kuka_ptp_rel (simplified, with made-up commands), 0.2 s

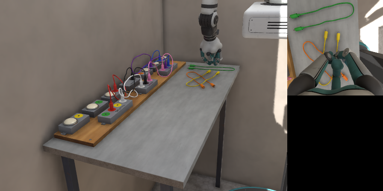R joints 33 45 130 -109 23 -44, 345 -292 81, -4 -42 -91, -51 79 -34, 23, tips 0 22 114, -5 5 130, 8 12 146, 16 -17 85, -13 -4 147. Torso joints 884. Base. Camera 78 1074 473, 41 -83 -38, -91 -42 -5

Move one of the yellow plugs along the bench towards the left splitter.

PTP_REL {A1 1.60, A2 2.42, A3 -1.58, A4 -0.87, A5 0.57, A6 0.90}
GRIP(24.7)
